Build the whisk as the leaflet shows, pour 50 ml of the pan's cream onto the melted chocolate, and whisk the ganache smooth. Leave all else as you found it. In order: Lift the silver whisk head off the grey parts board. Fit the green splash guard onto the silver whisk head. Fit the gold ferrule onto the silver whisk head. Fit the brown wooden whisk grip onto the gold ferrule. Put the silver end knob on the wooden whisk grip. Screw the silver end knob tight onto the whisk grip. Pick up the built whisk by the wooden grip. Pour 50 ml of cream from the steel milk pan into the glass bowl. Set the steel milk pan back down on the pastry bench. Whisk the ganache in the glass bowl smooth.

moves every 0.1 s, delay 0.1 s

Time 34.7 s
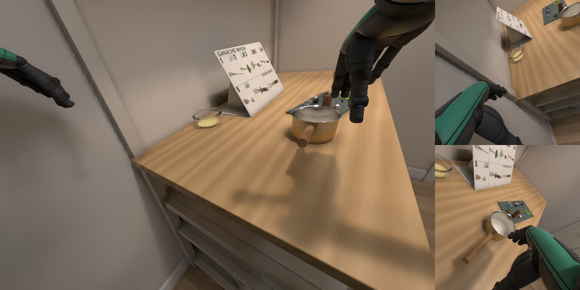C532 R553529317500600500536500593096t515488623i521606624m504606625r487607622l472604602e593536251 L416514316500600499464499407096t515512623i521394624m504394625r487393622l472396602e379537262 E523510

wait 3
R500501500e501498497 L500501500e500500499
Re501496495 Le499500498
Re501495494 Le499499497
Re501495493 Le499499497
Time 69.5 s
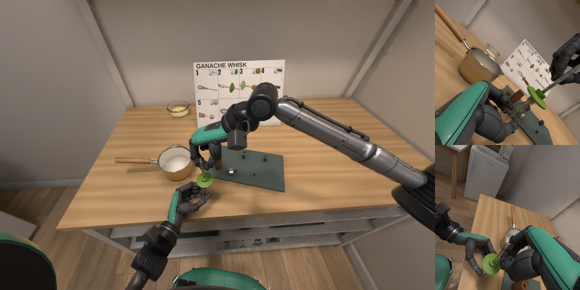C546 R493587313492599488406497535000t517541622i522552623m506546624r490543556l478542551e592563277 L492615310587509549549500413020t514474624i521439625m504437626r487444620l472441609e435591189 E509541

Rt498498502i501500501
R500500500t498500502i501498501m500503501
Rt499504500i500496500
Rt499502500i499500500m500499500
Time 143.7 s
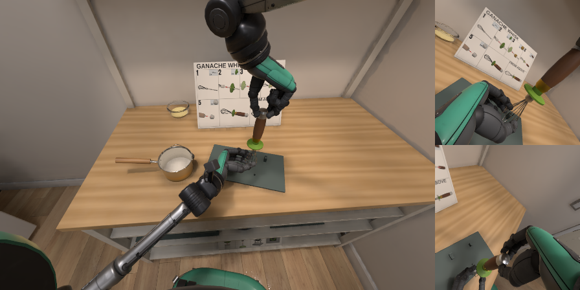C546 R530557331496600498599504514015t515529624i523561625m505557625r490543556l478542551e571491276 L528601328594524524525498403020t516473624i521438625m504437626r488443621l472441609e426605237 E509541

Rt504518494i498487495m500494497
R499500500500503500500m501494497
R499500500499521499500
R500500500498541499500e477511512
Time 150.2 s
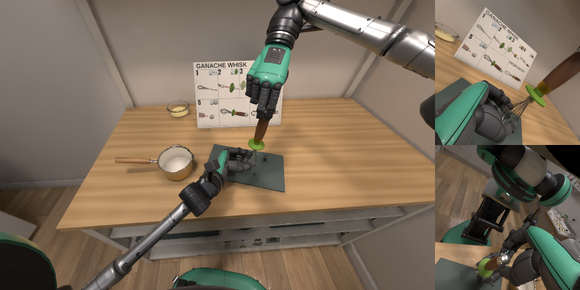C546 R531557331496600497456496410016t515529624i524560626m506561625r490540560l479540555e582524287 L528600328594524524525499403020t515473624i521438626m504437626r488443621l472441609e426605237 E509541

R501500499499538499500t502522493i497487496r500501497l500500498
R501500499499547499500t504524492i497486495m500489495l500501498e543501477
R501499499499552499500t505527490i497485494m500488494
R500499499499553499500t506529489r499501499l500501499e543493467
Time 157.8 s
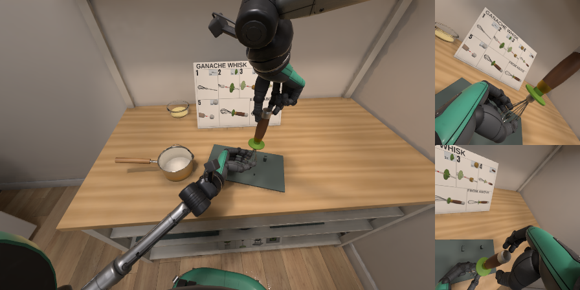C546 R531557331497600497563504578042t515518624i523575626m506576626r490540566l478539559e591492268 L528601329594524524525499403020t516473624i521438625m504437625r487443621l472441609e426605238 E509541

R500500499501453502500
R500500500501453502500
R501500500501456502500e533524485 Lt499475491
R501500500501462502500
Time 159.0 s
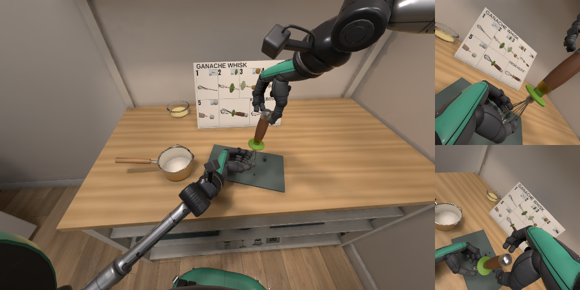C546 R531557331496600498466501594042t515518624i523575626m506576626r490540566l478539559e610505260 L528601329594524524525499403020t515473624i521439625m504437625r487443621l472441609e426605238 E509541

R501508500
R501507499
R500505499
hold
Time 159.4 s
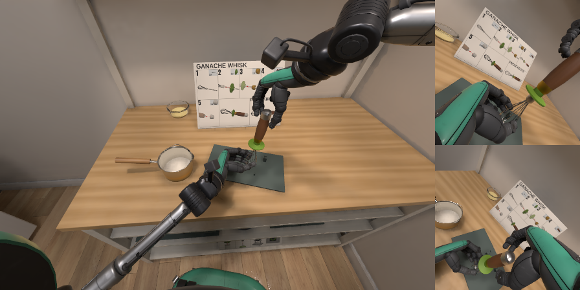C546 R531561331496600497466501594042t515518624i523575626m506576626r490540566l478539559e611506260 L528601329594524524525499403020t515473624i521439625m504437625r487443621l472441609e426605238 E509541

R500501500
hold
hold
Rt500503500i500495499m501496499
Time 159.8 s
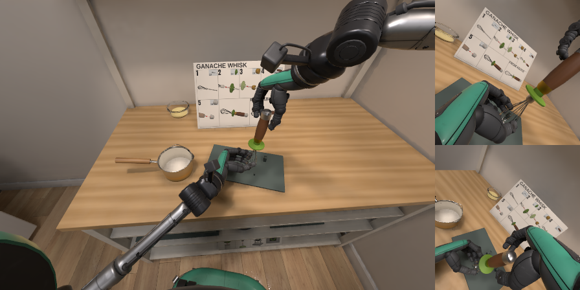C546 R531561331496600497466501594042t515518624i523575626m506576626r490540566l478539559e611506260 L528601329594524524525499403020t515473624i521439625m504437625r487443621l472441609e426605238 E509541

Rt500505500i500493499m501494499
Rt500505500i500494500m500495500
Rt500504500i500496500m500496500
Rt500504500i500496500m500496500
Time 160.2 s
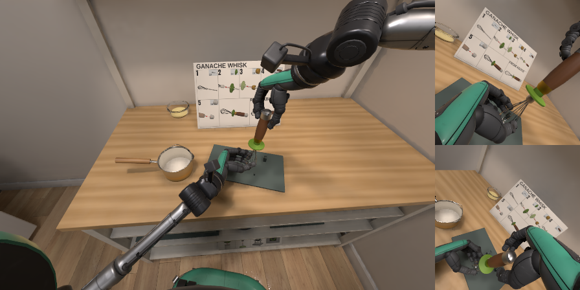C546 R531561331496600497466501594030t515523624i523568625m506570625r490540566l478539559e611506260 L528601329594524524525499403020t515473624i521439625m504437625r487443621l472441609e426605238 E509541

Rt500504500i500495500m500495500
Rt500504500i500495500m500495500
Rt500505500i500495500m500495500
Rt500505500i500495500m500495500
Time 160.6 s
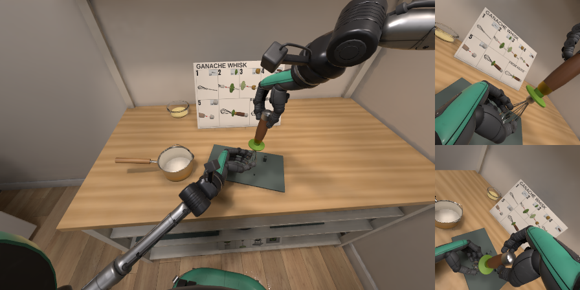C546 R531561331496600497466501594021t515527625i524563626m506564625r490540566l478539559e611506260 L528601329594524524525499403020t515473624i521439625m504437625r487442621l472441609e426605238 E509541

Rt499500500i500500499m500498500
Rt500509497i499496498m500497498r500500499
Rt501518494i499492497m499494496r500500497l501500497
Rt502521493i499491497m499492496
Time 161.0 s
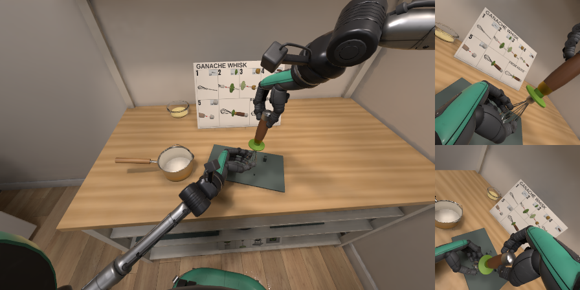C546 R531561331496600497466501594018t515529624i524562625m506563625r490540565l479539559e611506260 L528601329594524524525499403020t514473624i521439625m504437625r487442621l472441609e426605238 E509541

Rt502515496i499492498m500493498r500500497
Rm500493498r500500497l501500498
Rt501515496i498491498l501500498
Rt501516495m500493497r500500497l500500498
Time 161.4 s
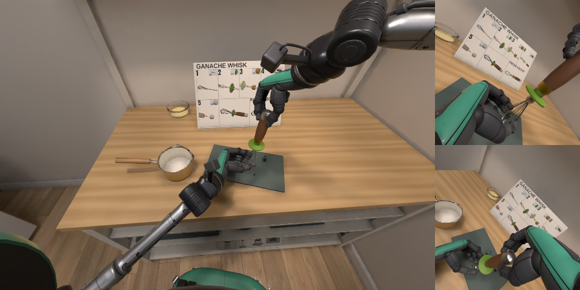C546 R531561331496600498466501594017t515529624i524562625m506562625r490540561l479539555e611506260 L528601329594524524525499403020t514473624i521439625m504437625r487442621l472441609e426605238 E509541

Rt501517495i498491497l500500498 Lt501481494i500509497m500510495
Rr500501497l500500498 Lt500493499i500503500m500504499r500501500
Rl500501498 Lt500501500i500499500m500499500r500499500
Rt501518494m500492497 Lt500501500i500499500m500499500r500498500l500498500
Ri498490497r500501499l500501499 Lt500501499i500498499m500498499r500497500l500497500
Rt502519494l500501499 Lt500501499i500498499m500498499r500497500l500496500
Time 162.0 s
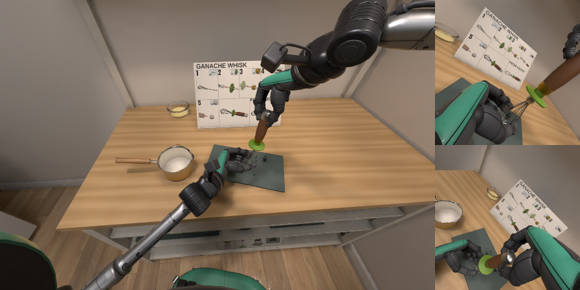C546 R531561331496600498466501594017t515529624i524562625m506562625r490541557l479540552e611506260 L528601329594524524525499403025t515476624i521437625m504435626r487441621l472440609e426605238 E509541

Rr499501499 Lt500504500i500492500m500494499r500492500l500493500
Lt500509501i500487501m500489500r500485500l500486501
Rt502520493i498489496m500491496r500501499l500501499 Lt501516500i500484500m500486500r501482500l501483501
Lt500510500i500489500r501488500l500485500
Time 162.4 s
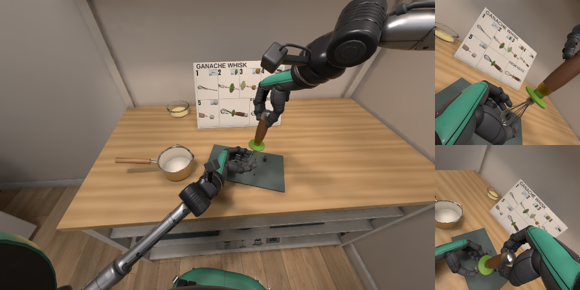C546 R531561331496600497466501594017t515530624i524562625m506562625r490542557l478541551e611506260 L528601329594524524525499403042t515483624i521426626m504426625r487429622l472428610e426605238 E509541

Rt502521493r500501499 Lt500503500r500492500l500491499
Rm499490495
hold
Lt500499500r500499500
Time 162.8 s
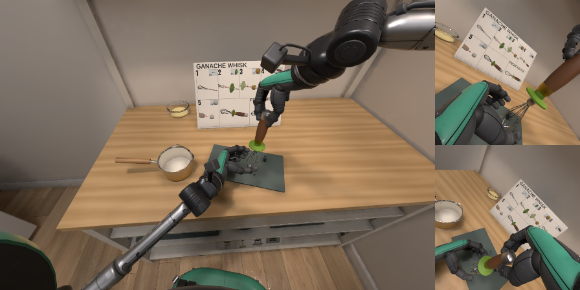C546 R531561331496600497466501594017t515530624i524562625m506562625r490543556l478542551e611506260 L528601329594524524525499403056t515489624i521418625m504418625r487418622l472416609e426605238 E509541

hold
hold
L494498498
L487495496
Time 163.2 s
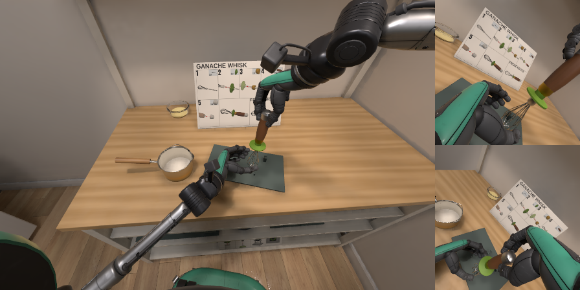C546 R531561331496600497466501594017t515530624i524562625m506562625r490543556l478542551e611506260 L528601328594524524525499403055t515489624i521418625m504418625r488418622l472416609e425605237 E509541

L480490494
L476486493
L476479494
L478475494
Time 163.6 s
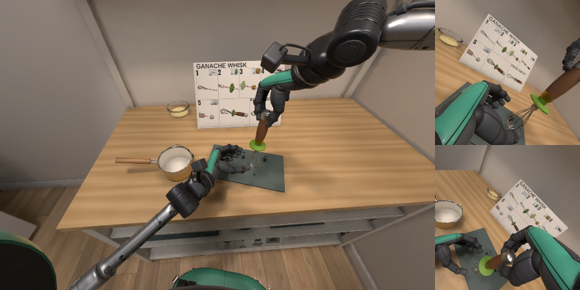C546 R531561331496600497466501594017t515530624i524562625m506562625r490543556l478542551e611506260 L519596326594524524526498403055t515489624i521418625m504418625r488418622l472416609e416601235 E509541

L483476496e478489505
L488481497e483491505
L494489498
L498496499
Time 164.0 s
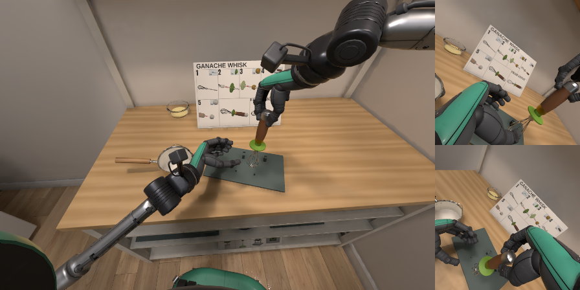C546 R531561331496600497466501594017t515530624i524562625m506562625r490543556l478542551e611506260 L512587324594524524526498403055t515489624i521418625m504418625r488418622l472416609e409597237 E509541

hold
hold
L499500501501500500500
L496500504502499502500
L491499509503497506500e502501500
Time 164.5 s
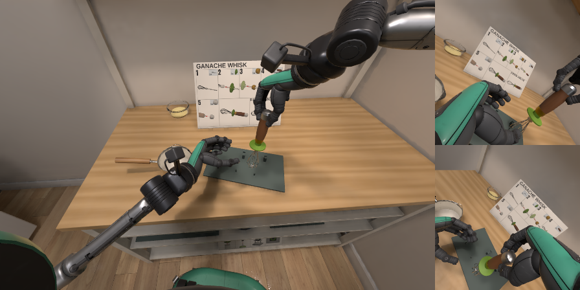C546 R531561331496600497466501594017t515530624i524562625m506562625r490543556l478542551e611506260 L511586325594524525526499403055t515489624i521418625m504418625r488418622l472416609e408597237 E509541

L485499515504496511500e505503500
L478499519505494515500e506504500
L470499523506492519500e507505500
L462499525505492523500e509505499
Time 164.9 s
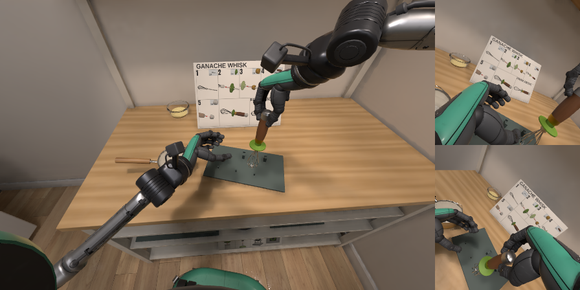C546 R531561331496600497466501594017t515530624i524562625m506562625r490543556l478542551e611506260 L503587332586539534532511406055t515489624i521418625m504418625r488418622l472416609e410598237 E509541

L455500524504492526500e511506499
Re499497499 L449502521502492528500e511506499
L445504517499493530500e512507499
L442504511496495531500e514506499
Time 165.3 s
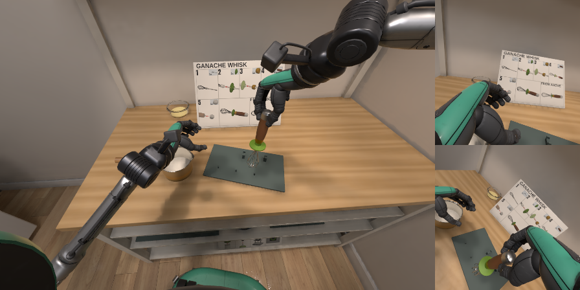C546 R531561331496600497466501594017t515530624i524562625m506562625r490543556l478542551e610505260 L482588342560566544534529411055t515489624i521418625m504418625r488418622l472416609e415600237 E509541

L441506504494496530500e513506498
L442508497491498528500e512506498
L444509491489501526500e512505499
L449508487488503523500e512504499
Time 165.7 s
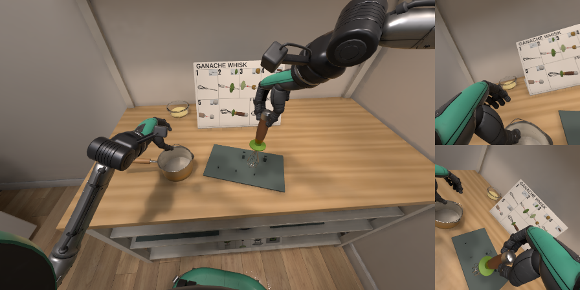C546 R531561331496600497466501594017t515530624i524562625m506562625r490543556l478542551e610505260 L455593343525589538523533408055t515489624i521418625m504418625r488418622l472416609e420603235 E509541

L455508484488504520500e511504499
L462507482488504517500e509503500
L470507483489505513500e507503500
L477505485491505510500e506502500
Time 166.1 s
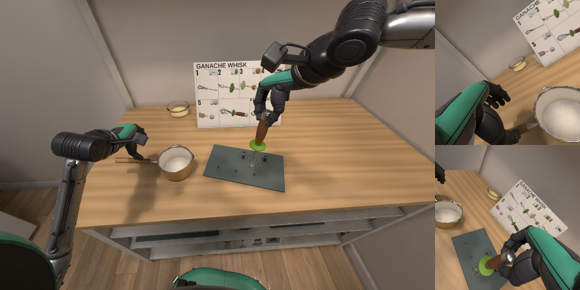C546 R531561331496600497466501594017t515530624i524562625m506562625r490543556l478542551e610505260 L436596336500598521510521403055t515489624i521418625m504418625r488418622l472416609e424604235 E509541

Rt501520493i498488496m500491496 L484504489494503507500e504502500
L491502493496502504500e502501501
hold
L499499500
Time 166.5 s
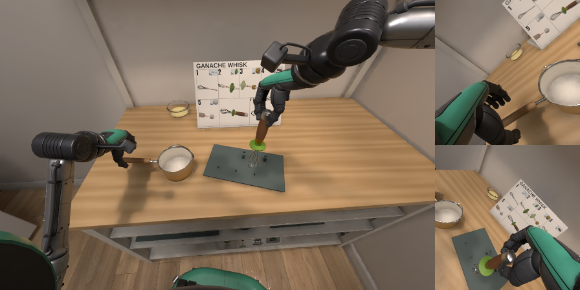C546 R531561331496600497466501594017t514530624i524561625m506562625r490543556l478542551e610505260 L430598332493599514503514401055t515489624i521418625m504418625r488418622l472416609e425605235 E509541

hold
hold
L500506501
L500513504
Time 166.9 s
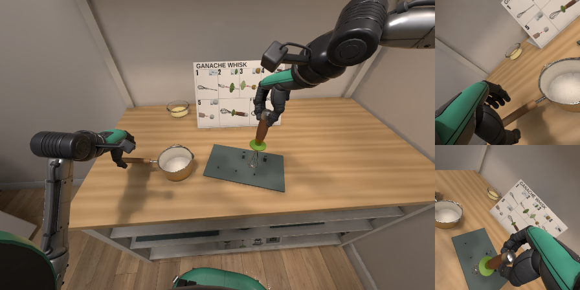C546 R531561331496600497466501594016t514530624i524561625m506562625r490543556l478542551e610505260 L429598332493599514503514401055t515489624i521418625m504418625r488418622l472416609e425605234 E509541

L501519506500501500500
L501523507
L501526507
L500526507500501500500
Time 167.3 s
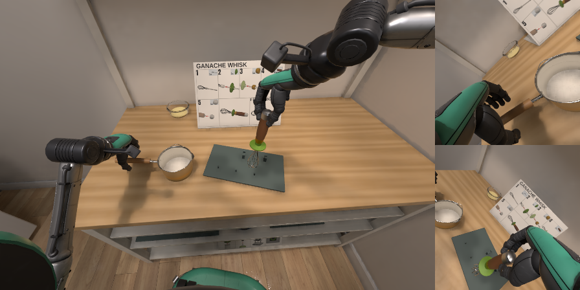C546 R531561331496600497466501594016t514530624i524561625m506562625r490543556l478542551e610505260 L430607335493599513502513401055t515489624i521418625m504418625r488418622l472416609e427605231 E509541

L500525505
Rt503520493 L499524503
L498522501
L498521500
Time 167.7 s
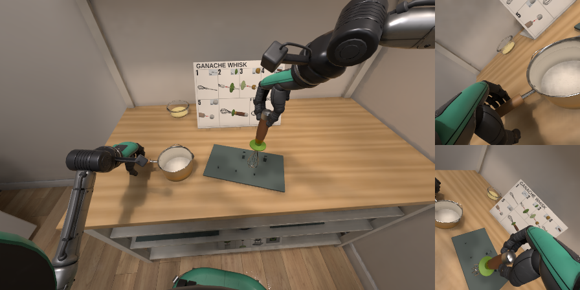C546 R531561331496600497466501594016t514530624i524561625m506562625r490543556l478542551e610505260 L430618337493599513501513401055t515489624i521418625m504418625r488418622l472416609e428605228 E509541

L499518500
L499513500
L499507500
hold
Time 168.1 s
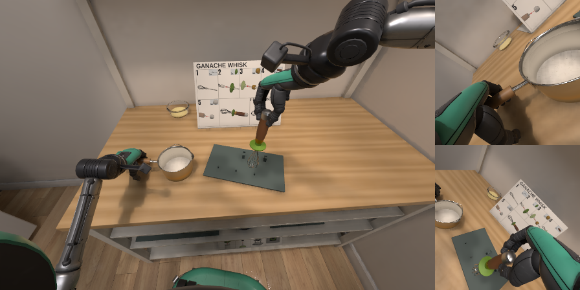C546 R531561331496600497466501594016t515530624i524561625m506562625r490543556l478542551e610505260 L429625337493599513502513401055t515489624i521418625m504418625r488418622l472416609e429605226 E509541

hold
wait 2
Lt509508500i500507500m500507500r500508500l500505500
Lt511509502i501506501m499506502r498506502l499512501
Lt511508502i501512499m500512497r498512498l499512501
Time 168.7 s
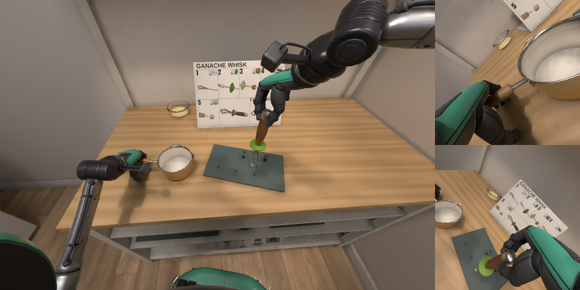C546 R531561331496600497466501594016t515530624i524561625m506562625r490543556l478542551e610505260 L429625337493599513502514401056t519493624i521422625m504422625r487422622l472419609e429605226 E509541

Rt503520494i497487495 Lt510508500i501512498m501512497r499512497l499511500
Lt509512497i501512497m501512496r501512497l500511499
Lt507515496i500512497m501511496r501511496l502511499
Lt508513495i499512496m500511495r501511496l503510498
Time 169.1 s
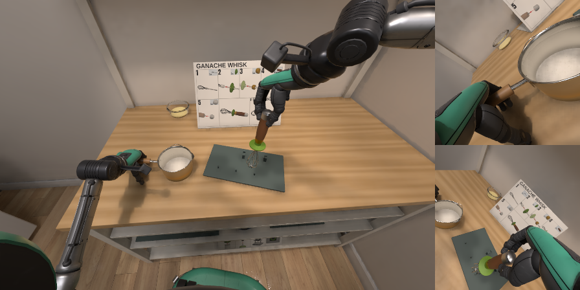C546 R531561331496600497466501594017t515529624i523561625m506562625r490543556l478542551e610505260 L429625337493599513502514401054t532505624i523436623m504436622r486436619l471435609e429605226 E509541

Lt510506497i499511496m500511495r501511495l504509497
Lt511500498i499511495m500510494r502510495l504509497
Lt510497499i499510495m501510494r502510494l503509496
Lt513497497i498510494m501509493r501509494l503509496
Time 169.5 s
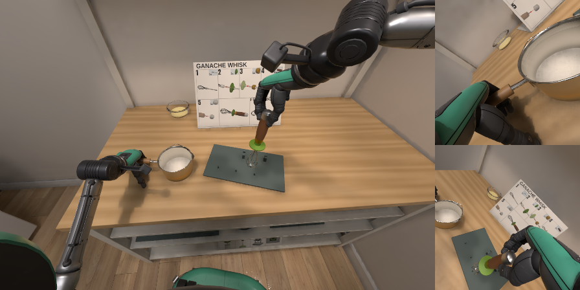C546 R531561331496600497466501594017t515529624i523561625m506562625r490543556l478542551e610505260 L429625337493599513502514401048t544514620i522451618m505450615r488450613l476447606e429605226 E509541

Lt513498496i498510493m500509492r501509493l503509495
Lt512499496i499509493m500508492r501508493l503508495
L500501501t509499497i499509493m501508492r501508492l504508494
L500503501t509499497i499506494m500507492r501507492l503507494
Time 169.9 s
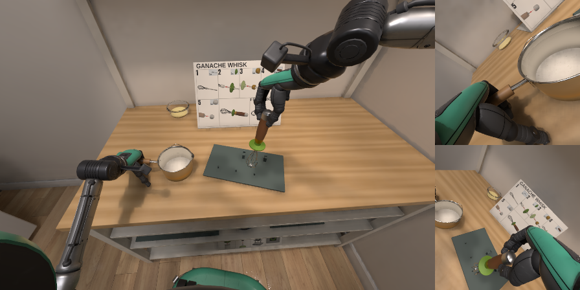C546 R531561331496600497466501594017t515529624i523561625m506562625r490543556l478542551e610505260 L429625337493599513502513401033t560511616i520464609m505461605r490462604l479459600e429605226 E509541

L500505502t511498495i499504495m500507491r501507492l504507494
L500507502t512498494m500506491r501506492l504507493
L499506502t512498494i500501497m500505491r501506491l504506493
L499505502t511498494i500501497m500504492r501505491l504505493
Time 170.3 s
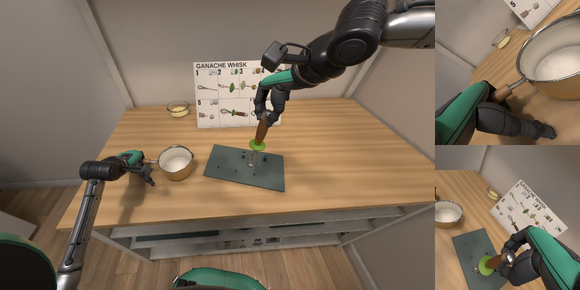C546 R531561331496600497466501594017t515529624i523561625m506562625r490543556l478542551e610505260 L429628338493599513502513401024t574509610i519469603m506470594r491471593l481468592e429605226 E509541

L500504502t511497493i500501497m500502493r501505491l504504494
Lt511497492i500501497m500501495r500503492l503502495
L500500500501500500500t510498493i500500497m500500496r500502493l503501496
L500499500502501500500i500500497m500499496l502500497
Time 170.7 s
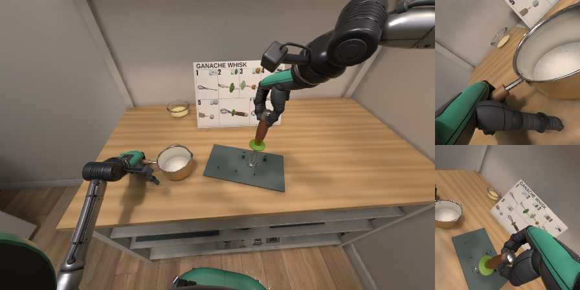C546 R531561331496600497466501594017t515529624i523561625m506562625r490543556l478542551e610505260 L429629339493599514502514401019t588506600i519470599m506473585r492476583l482473584e429605226 E509541

L501497501503501499500i500500497m500499496r500500495l502500497
L502494502504501497500i500501496m500499496l502499497e492497495
L503493503506501496500i500501496m500499496r500499496l503499497e488495494
L503493503506502496500i500500497m500499497r499499497l503499497e489496493
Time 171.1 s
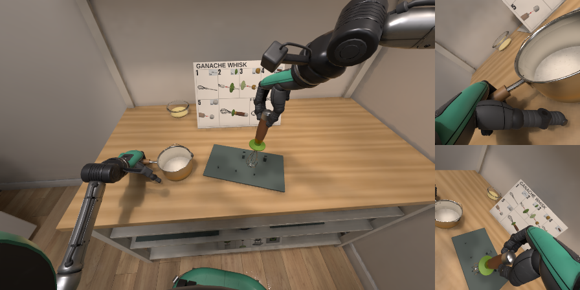C546 R531561331496600497466501594017t515529624i523561625m506562625r490543556l478542551e610505260 L430627340496598519501519402018t592504597i519471594m506472580r492476578l482473580e426604224 E509541

L503493502506502496500i500500497m500498497r499499497l502500496e493497494
L503492503507502496500i500500497m500498497r499499497e497498494
L503492503507502496500i500500497m500498497r500499497l502499497
L503493502506502496500i500500497m500498497r500498497l502499497
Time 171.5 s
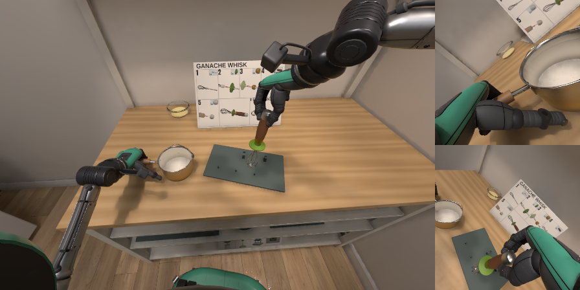C546 R531561331496600497466501594017t515529624i523561625m506562625r490543556l478542551e610505260 L431624341502596528499528404019t592505597i519471590m506469576r492474573l482473576e424603222 E509541

L503492503506502496500i500500497m500498497r499498497l502499497
L503490503506501497500i500500497m500499496r499498497l502499496
L502486504504501498500i500500497m500499496r499498497l502500496
L501483505502501498500i500499497m500499496r499498497l503500495
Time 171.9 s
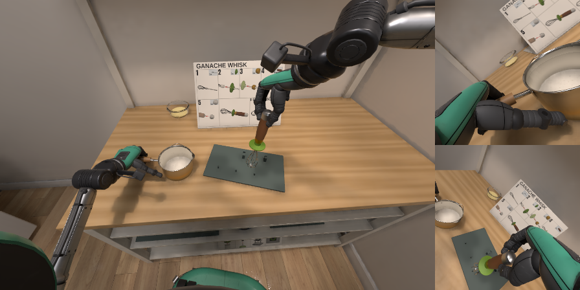C546 R531561331496600497466501594017t515529624i523561625m506562625r490543556l478542551e610505260 L433621343508593536499536407020t592505597i519471586m506468572r492472569l482472572e424603221 E509541

L499480506501500499500i500499497m500498497r499498497l503500494
L498478508i500499497r499498497
L496480514i500500496r499498498l502499496
L493482519r499498498
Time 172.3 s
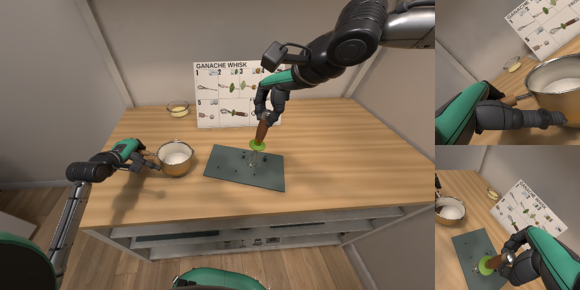C546 R531561331496600497466501594017t515529624i523561625m506562625r490543556l478542551e610505260 L432612346508593537498537407021t592505597i519469584m506468570r491469565l483472567e422603227 E509541

L489486525500500498500r499497498l502499499
L488488529
L487489530r500497498
L488490528
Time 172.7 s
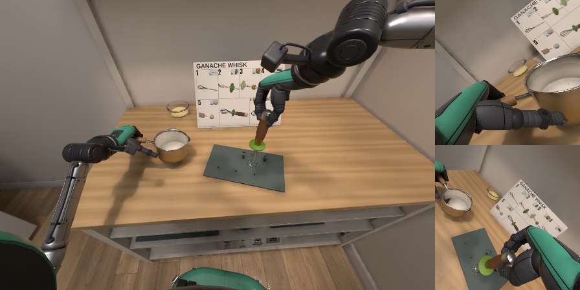C546 R531561331496600497466501594017t515529624i523561625m506562625r490543556l478542551e611505260 L428607357509593537498537407021t592505597i519469583m506467570r491467563l482471566e417602240 E509541

L490491523
L493492516
L496495508
hold
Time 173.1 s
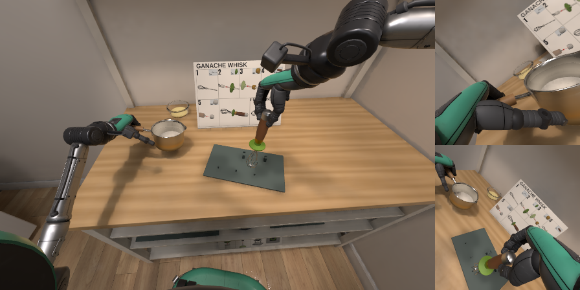C546 R531561331496600497466501594017t515529624i523561625m506562625r490543556l478542551e610505260 L424605367508593537498537407021t592505597i519468583m506467570r491467562l482471566e415600248 E509541

hold
hold
hold
hold
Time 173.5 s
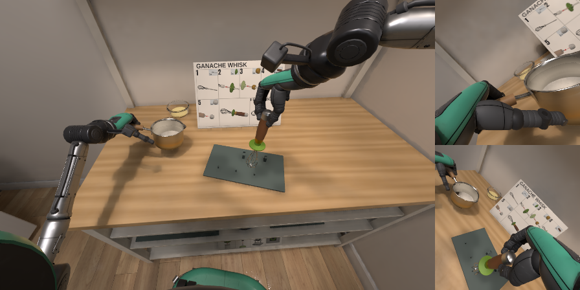C546 R531561331496600497466501594017t515529624i523561625m506562625r490543556l478542551e610505260 L423605367508593537498537407021t592505597i519468583m506467570r491467562l482471566e415600248 E509541

R498499500 L498498498 B500500498
R496499500500499500500 L495498497500499498500 B500500496
R493499501500498500500 L491498495500498498500 B500499493
R490499501500498500500t502521493i499488496 L489498493500498499500 B500499490
